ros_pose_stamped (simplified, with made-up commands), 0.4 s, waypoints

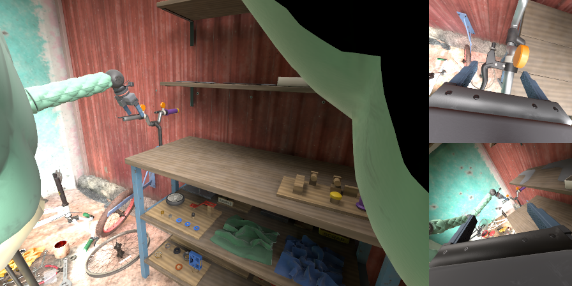R 741 -53 1305, 3 100 -7, 94 -5 -33, 110. L 707 794 997, 50 10 -86, 20 -98 0, 94. Base. Camera 153 -271 1183, 72 63 -29, 66 -75 3
right_pose: {position: {x: 0.7407, y: -0.0531, z: 1.3046}, orientation: {x: -0.604, y: -0.414, z: -0.402, w: 0.549}}
right_gripper: {position: 0.1100}
left_pose: {position: {x: 0.7070, y: 0.7940, z: 0.9971}, orientation: {x: -0.960, y: -0.096, z: -0.260, w: 0.025}}
left_gripper: {position: 0.0944}
base: {forward: 0.0000, left: 0.0000, turn_left: 0.000}

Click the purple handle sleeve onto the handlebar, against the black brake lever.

right_pose: {position: {x: 0.7398, y: -0.0534, z: 1.3051}, orientation: {x: -0.604, y: -0.414, z: -0.403, w: 0.549}}
left_pose: {position: {x: 0.6798, y: 0.7583, z: 1.0562}, orientation: {x: -0.960, y: -0.085, z: -0.262, w: 0.039}}
base: {forward: 0.0001, left: 0.0000, turn_left: 0.000}
